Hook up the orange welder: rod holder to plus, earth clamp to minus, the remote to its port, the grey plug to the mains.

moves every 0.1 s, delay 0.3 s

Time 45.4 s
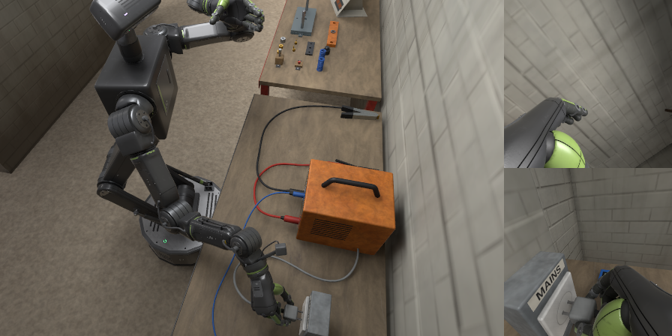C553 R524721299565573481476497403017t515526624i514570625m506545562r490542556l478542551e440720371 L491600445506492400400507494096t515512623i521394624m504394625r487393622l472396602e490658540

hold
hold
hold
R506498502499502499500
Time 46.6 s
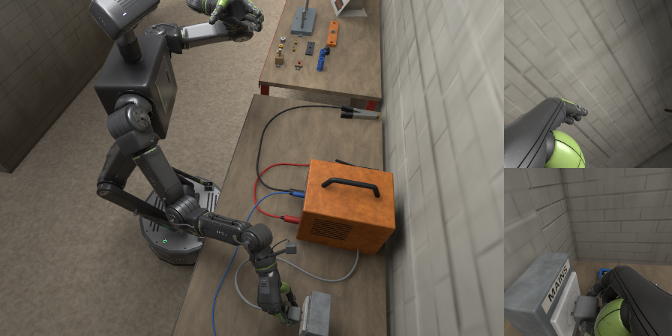C553 R528721300563574475466497406014t509532622i514575626m506545562r490543556l478542551e447718373 L490600445506492400400507494096t515512623i521394624m504394625r487393622l472396602e490658540

R512498502
hold
hold
hold
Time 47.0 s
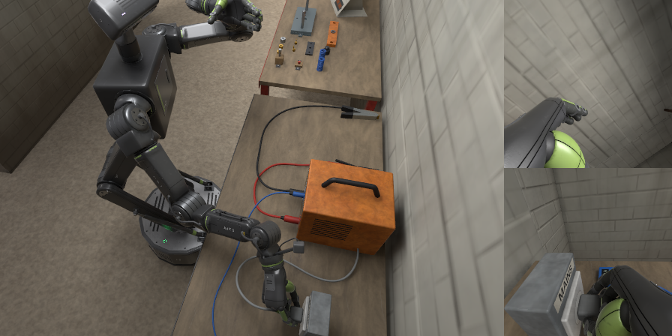C553 R531721300561574471460498408012t506536621i513579625m506545562r490543556l478542551e451716375 L490600445506492400400507494096t515512623i521394624m504394625r487393622l472396602e490658540

R507498502
R504498502
R501499502
R499499502
R498499502
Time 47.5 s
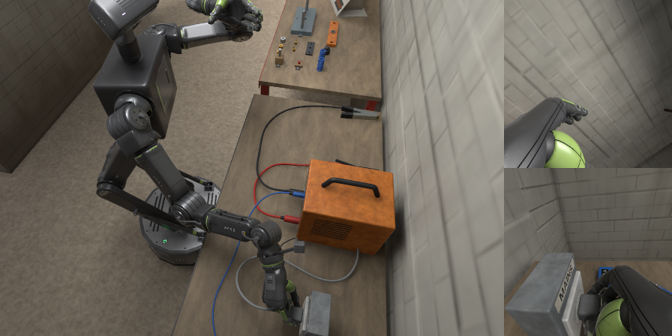C553 R531721300561574471460497408011t506536621i513579625m506545562r490543556l478542551e451716375 L490600445506492400400507494096t515512623i521394624m504394625r487393622l472396602e490658540

R498499503
hold
R499498503
hold
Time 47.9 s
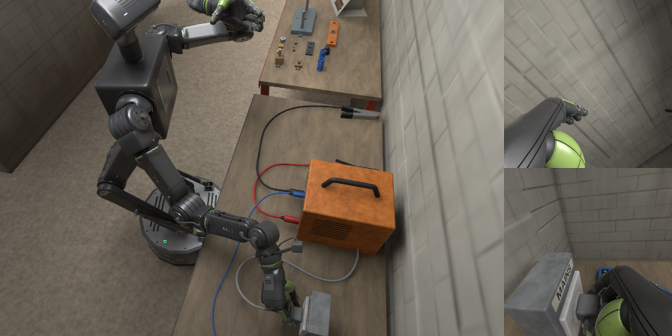C553 R530721300562573472461497408012t508535621i514579625m506545562r490543556l478542551e449717375 L491600445506492400400507494096t515512623i521394624m504394625r487393622l472396602e490658540

hold
R499498501t507525489i506459487
R500498499t502509497i501485498
R499497497t500499500i499501500
R499496496t499498500i498505500
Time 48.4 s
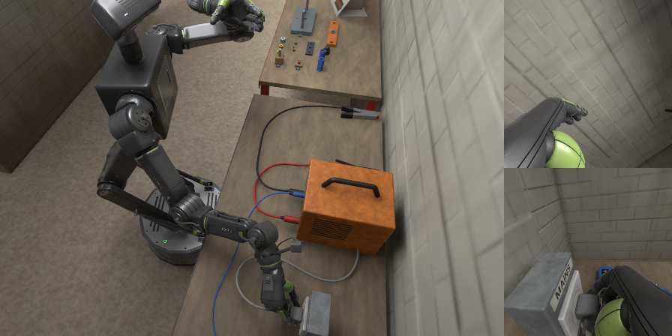C553 R530721300562573472462497408012t509535621i514579626m506545562r490543556l478542551e449718375 L491600445506492400400507494096t515512623i521394624m504394625r487393622l472396602e490658540

R495492497t500497500i499507500
R491487499t503493501i500503500m500499503r500499502l500499501e495499494
R485480502t504485501i500507499m500499505r500500503
R480474505t506470501i500517499m500499506r500498506l501498505
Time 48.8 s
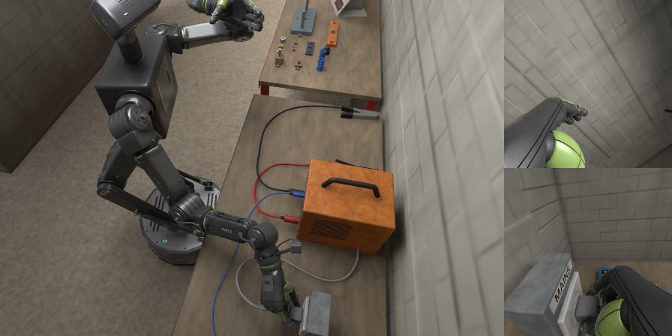C553 R530721300562573472462497408016t508531622i514578626m506545562r490543556l478542551e449717374 L491600446506492400400507494096t515512623i521394624m504394625r487393622l472396602e490658540

R474472507500498498500t505467501i501522498m500500506r500499504l501499504
R468472508500495496500t503478500i501514499m500500506r500500503
R464473508500493495500i501502500m500500505r500500502l500500502
R462473508500493495500t501499500r500500502e474508493
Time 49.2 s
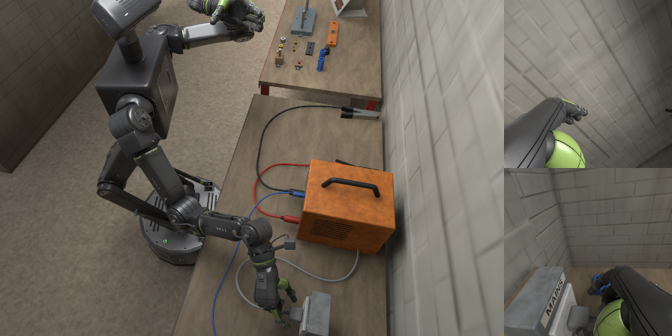C553 R524713300562573471461497408038t511514624i514590626m506544567r490542559l478540553e446717372 L491600445506492400400507494096t515512623i521394624m504394625r487393622l472396602e490658540

R463474507500493495500r500500502l500500502
R466475507500494496500m500500501r500500502
R474481506500495497500l501500502
R483488504500497498500r500499501
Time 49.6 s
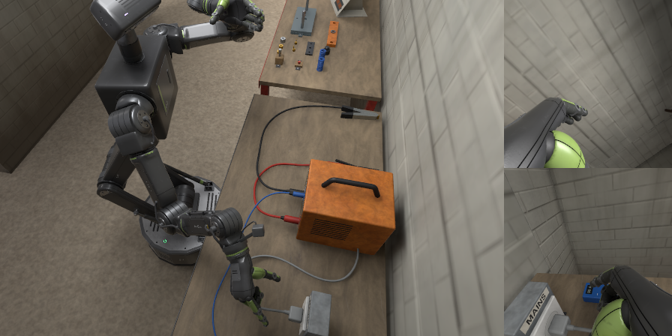C553 R512703303568569476468499405066t514492624i515602625m506544573r490542563l478539556e436721370 L491600445506492400400507494096t515512623i521394624m504394625r487393622l472396602e490658540

R492494502r500499501
Rl500500501
Rr500499501
hold
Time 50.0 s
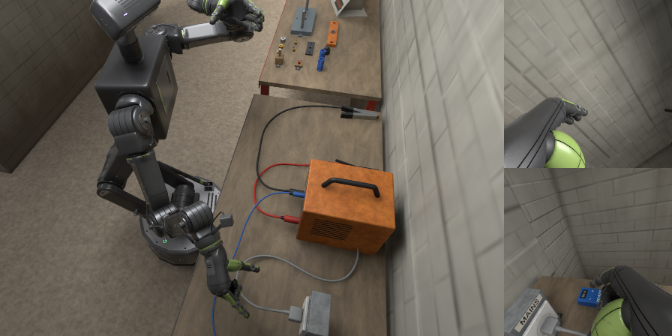C553 R498694306574565482477500403066t515492624i515601625m506544574r490541565l479539558e430723369 L491600445506492400400507494096t515512623i521394624m504394625r487393622l472396602e490658540

hold
hold
hold
R498498501
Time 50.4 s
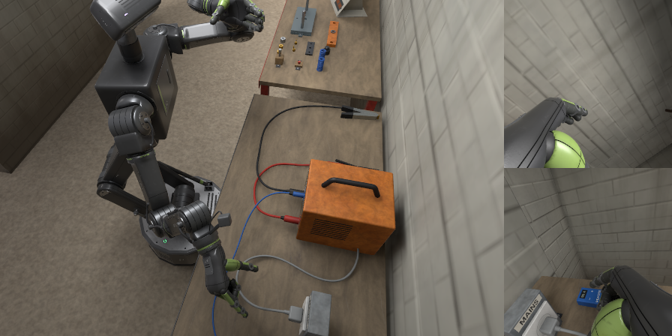C553 R498693306574565482477500403066t515492624i515601625m506544574r490540566l479539559e430723369 L491600445506492400400507494096t515512623i521394624m504394625r487393622l472396602e490658540

hold
hold
hold
hold
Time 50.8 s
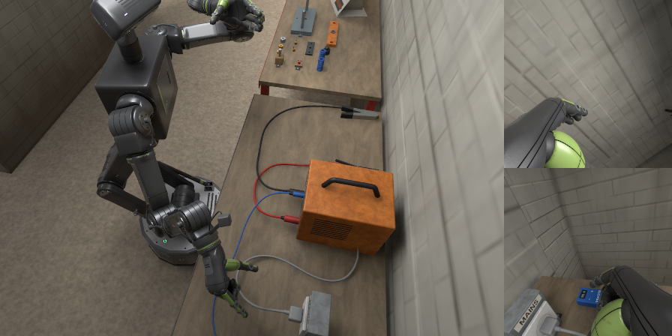C553 R498693306574565482477500403066t515492624i515601625m506544574r490540566l479539559e430723369 L491600445506492400400507494096t515512623i521394624m504394625r487393622l472396602e490658540

done
